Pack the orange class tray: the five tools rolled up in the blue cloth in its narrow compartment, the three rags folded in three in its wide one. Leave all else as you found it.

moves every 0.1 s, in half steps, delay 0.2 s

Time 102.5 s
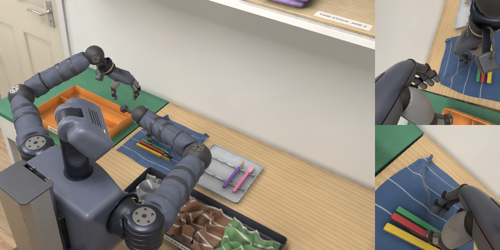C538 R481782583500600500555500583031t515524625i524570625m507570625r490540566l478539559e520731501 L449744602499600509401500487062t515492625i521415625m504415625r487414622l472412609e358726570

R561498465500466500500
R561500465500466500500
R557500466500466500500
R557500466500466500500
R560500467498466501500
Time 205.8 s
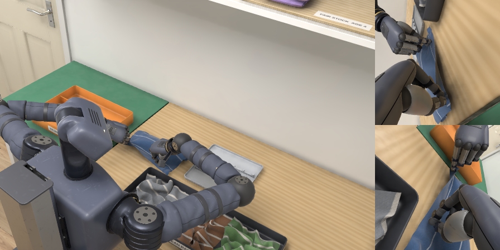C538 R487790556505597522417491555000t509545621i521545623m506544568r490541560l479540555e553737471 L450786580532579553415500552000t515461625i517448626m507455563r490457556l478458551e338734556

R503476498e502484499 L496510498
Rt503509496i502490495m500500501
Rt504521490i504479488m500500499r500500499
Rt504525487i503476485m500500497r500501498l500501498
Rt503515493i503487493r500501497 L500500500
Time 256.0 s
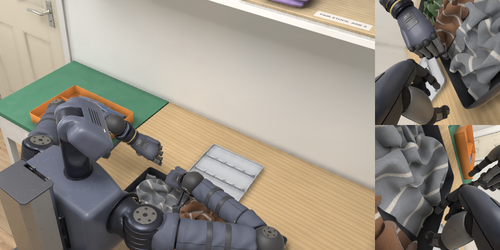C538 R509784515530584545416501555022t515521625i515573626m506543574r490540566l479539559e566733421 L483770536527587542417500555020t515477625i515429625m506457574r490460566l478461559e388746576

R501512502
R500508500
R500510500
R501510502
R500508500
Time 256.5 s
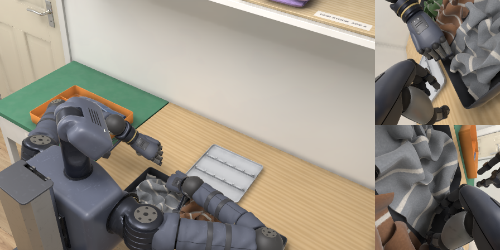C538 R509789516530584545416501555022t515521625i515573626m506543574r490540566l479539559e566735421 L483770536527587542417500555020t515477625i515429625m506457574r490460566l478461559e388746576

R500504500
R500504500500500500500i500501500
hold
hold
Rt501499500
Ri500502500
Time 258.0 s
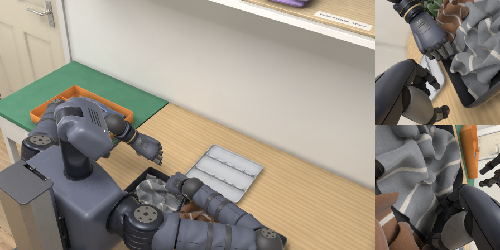C538 R509791516530584546416500555022t514521624i515572625m506543574r490540566l479539559e565736421 L482770537527587542417500555020t515477625i515429625m506457574r490460566l478461559e388746576

Rt500505500i500493500
Ri500493500
Rt500505500i501492499
Rt500504500i501491499
Rt500504500i501491499
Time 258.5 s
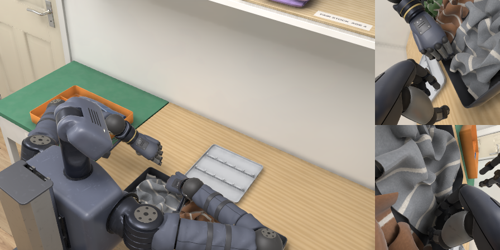C538 R509791516530584546416500555012t515529624i515567626m506543574r490540566l479539559e565736421 L482770537527587542417500555020t515477625i515429625m506457574r490460566l478461559e388746576

Rt500505500
Rt500505500i501493500
Rt500505500i501493500
Rt500505500i501493500
Rt500505500i501491498
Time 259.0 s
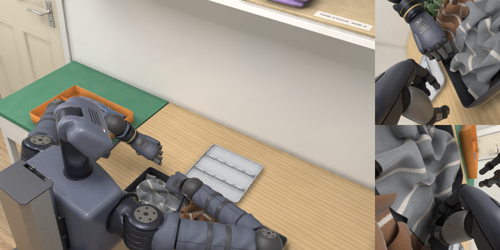C538 R509790516530584546416500555001t515535625i515559626m506543574r490540566l479539559e565736421 L482770537527587542417500555020t515477625i515429625m506457574r490460566l478461559e388746576

Rt500505500i501490498
Rt500506500i501492498
Rt500506499
Rt501506499
Rt502513495i502487495m500500499r500500499
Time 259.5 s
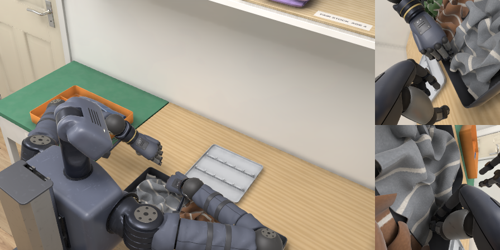C538 R509791516530584546416500555000t515541625i517552626m506543574r490540566l479539559e565736421 L482770537527587542417500555020t515477625i515429625m506457574r490460566l478461559e388746576

R501498497t503524489i505476489m500500497r500500497l500501498
R499490496t505533482i507467481l501500497
R499482496t504530485i506470484m500500497r500500497l501501497
R499478496t505524488i505474487m500500497r500500497l501501497
R498476494t506527487i505472485m500500497
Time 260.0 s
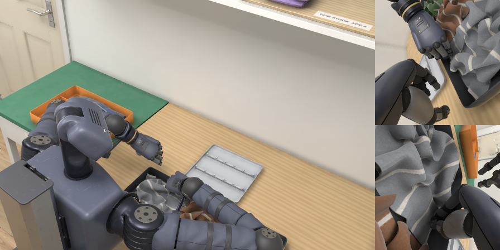C538 R509789515530584545416500555000t513544624i517551625m506543571r490540563l479539557e565736421 L483770537527587542417500555020t515477625i515429625m506457574r490460566l478461559e388746576

R498478494t507529485i506469483m500500497r500500497l500500498
R499484496t506524489i505475488m500500497r500500497l500500498
R499492498m500500497
Rt505518493i503481492r499501498l500501499
Rt505512495i503487495m500500497r499501497l500501498
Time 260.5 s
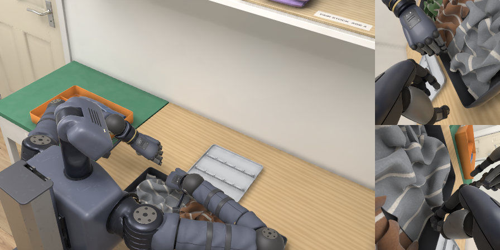C538 R509784514530584545416500555000t511544624i517550625m506544567r491540559l479540553e566733420 L482770537527587542417500555020t515477625i515429625m506457574r490460566l478461559e388746576

Rt504505498i502494498m500500497
Rt502499500i499502501m500501500r500501500l500501500
Rm500500504r500500504l500499503
R499500503t501501499i499503501m500500507r500500506l501499505
Rt501505498i500498499m500500507r500499506l501498505
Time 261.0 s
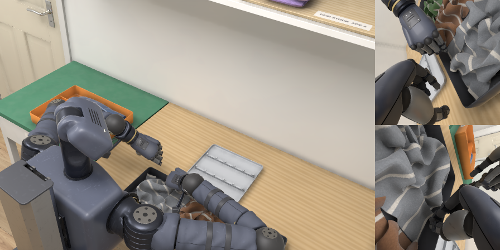C538 R509784514530584545416500555000t513540625i518550625m506544564r490541557l478541552e566733420 L482770537527587542417500555020t515477625i515429625m506457574r490460566l478461559e388746576

Rt501506498i501496499m500500503r500500503l501499503
Rt502511496i502491496r500500501l500500501
Rt501505499i500496499m500500497r500500497l500500498
Rt501504499i500497499r500500498
Rt501497500i499503501m500500499r500500499l500500499
R499502498501500502500t501485500i499518502m500500503r500500502l500500502
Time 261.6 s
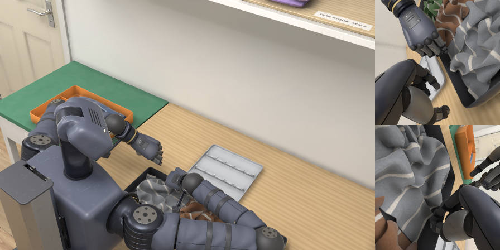C538 R509784514530584545416500555000t513542624i519551626m506544570r490541563l479540557e566733420 L482770537527587542417500555020t515477625i515429625m506457574r490460566l478461559e388746576

R497502499501498502500t501477500i499524501m500500506l500500504
R497504499501498502500i498522500r500500502
Rt500488500i498514498r500500502
R499502498501500502500i498504498r500500502
R499502498501498502500r500500502
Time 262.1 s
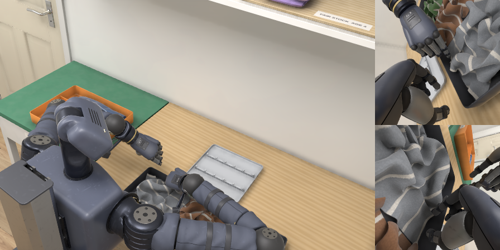C538 R508784514529584546416499554020t514522624i517571628m506544573r490541563l478539559e566733420 L482770537527587542417500555020t515477625i515429625m506457574r490460566l478461559e388746576

R499502498501498502500t501500500i500498499
R500502500501498502500
R497504499t501502500i500499499
R497504499501500502500t500501500
hold
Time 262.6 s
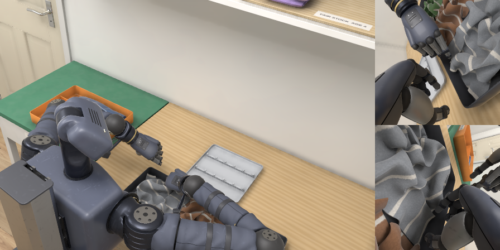C538 R508785514527584548415497553026t515518624i515575626m506544574r490541566l478539559e565734419 L482770537527587542417500555020t515477625i515429625m506457574r490460566l478461559e388746576

R500500500501498502500
hold
hold
hold
R499506498
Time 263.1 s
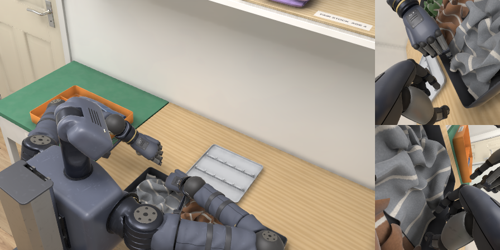C538 R508786514526584548415496552025t515519624i515574625m506544574r490541566l478539559e565734418 L482770537527587542417500555020t515477625i515429625m506457574r490460566l478461559e388746576

R499512498
R500516500
R500516500
R500512500
R500510500
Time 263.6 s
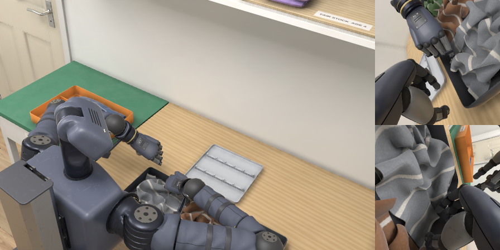C538 R508788514526584548415496552025t515519624i515574625m506544574r490541566l478539559e565735418 L482770537527587542417500555020t515477625i515429625m506457574r490460566l478461559e388746576

R500510500
R500510500
R500506500
Rt501503500i500499500
Rt502507500i500494500m500500498r500500498l501500499
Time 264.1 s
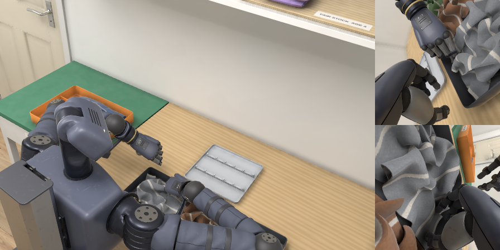C538 R508791514526584549415496552025t513519624i515574625m506544574r490541566l478539559e565737418 L482770537527587542417500555020t515477625i515429625m506457574r490460566l478461559e388746576

Rt503511499i501490499m500500497r500500497l501500497
Rt503511499m500500497
R500504500t503507499m500500497r500500497
Rt502503500i500499500m500500497r500500497l500500498
Rt502500501m500500497l500500498
Ri499502501r500501498l500501498
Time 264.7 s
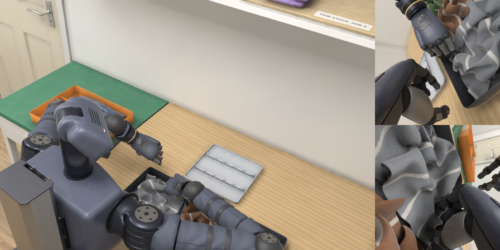C538 R508791514526583549415496552011t513528623i516565624m506544571r490540563l479539557e565737418 L482770537527587542417500555020t515477625i515429625m506457574r490460566l478461559e388746576

Rt502499501r500501500l500501500
Rt502507499i500494499m500500501r500501501l500500501
Rt504518495i503482495r500500501l500500501
Rt505529489i505472489m500500499r499501498l500500499
Rt504526489i504475489m500500497l501501498
Rt503521491
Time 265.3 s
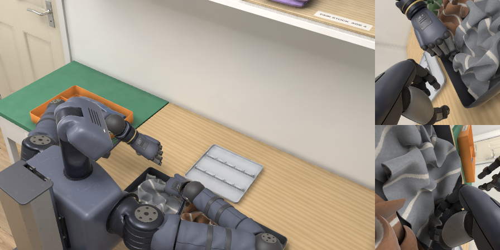C538 R508791514526584549415496552003t514534623i516560624m507544569r490541561l478540555e565737418 L482770537527587542417500555020t515477625i515429625m506457574r490460566l478461559e388746576

Rm500500497r500501497l500501498
Rt503521490i503479490m500500497l500500498
Rt503521490i503478489m500501498l500500498
Rt503522490i503477489m500501498l500501498
Rr500501499l500501499
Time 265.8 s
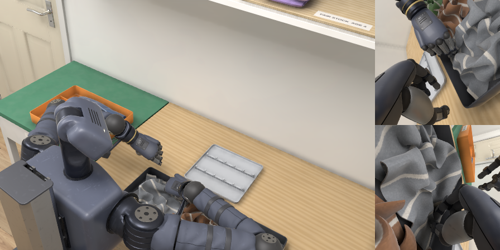C538 R508791514526584549415496552000t516541621i518555623m507544564r490543557l478541552e565737418 L482770537527587542417500555020t515477625i515429625m506457574r490460566l478461559e388746576

Rt503523489
Ri504476488
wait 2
R501494502494502502500t503524489
R500484500487502506500i504476488
R498476501486502507500t503521491i504478490
R497474499486502507500t502514495i502485494m500501499r500500499e502468518
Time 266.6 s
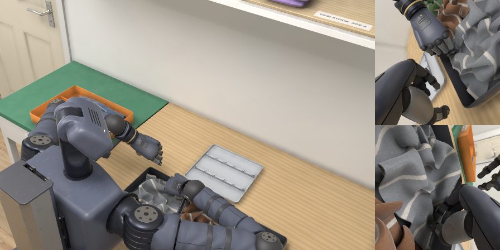C538 R508790514525585546415496553000t515541622i517555623m507545563r490543556l478542551e565737419 L482770537527587542417500555020t515477625i515429625m506457574r490460566l478461559e388746576

R497476499487500506500t502509497i502490497
R497478499487500506500
R497486499i502489496m500500501
R498494501t501511496
hold
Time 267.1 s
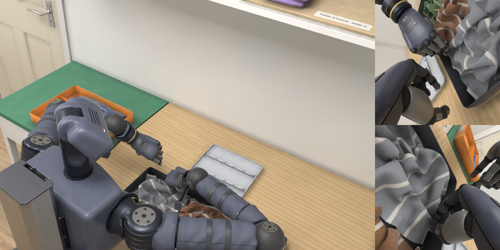C538 R507784514520592535416498554000t515540623i517555624m507546562r490543555l478542551e566730422 L482770537527587542417500555020t515477625i515429625m506457574r490460566l478461559e388746576

hold
Rt501510496i501490496
R499500498t501501499i500499499m500500502r500499502l500499501
R498498497t500484502i498515502m500498507r500498506l501498505
Rt500472502i498526502m500499507r500499507l501497506
R499498498t500472501i498527501m499499508r500498508l501498507
Rm499500505
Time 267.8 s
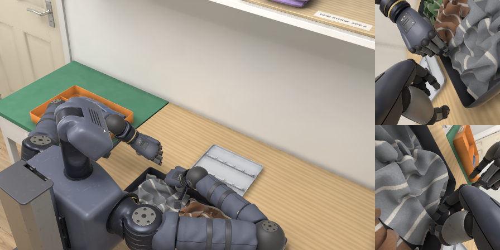C538 R506784513520592535416498554004t515534624i516561625m507544567r490542559l478540554e566729423 L482770537527587542417500555020t515477625i515429625m506457574r490460566l478461559e388746576

R497498499t500493499i500506499m500500504l500500502
Rt500498500m500500502l500500501
R499498498r500500501
R499498498
hold
R497498499
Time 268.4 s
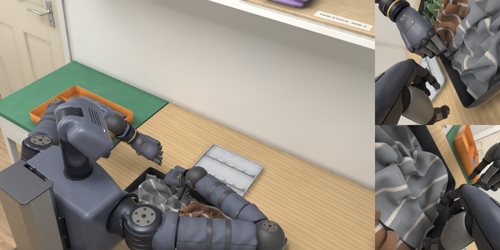C538 R506783513520592535416498554038t515510624i515583625m506544574r490540566l478539559e566729423 L482770537527587542417500555020t515477625i515429625m506457574r490460566l478461559e388746576

R496498498
hold
hold
hold
R500510500
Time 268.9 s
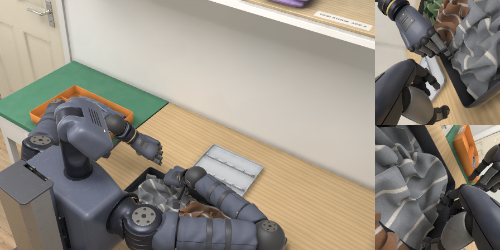C538 R505783513520592535416498554038t515510624i515583625m506544574r490540566l478539559e566729423 L482770537527587542417500555020t515477625i515429625m506457574r490460566l478461559e388746576

R500520500
R500524500
R500524500
R500524500
R500522500
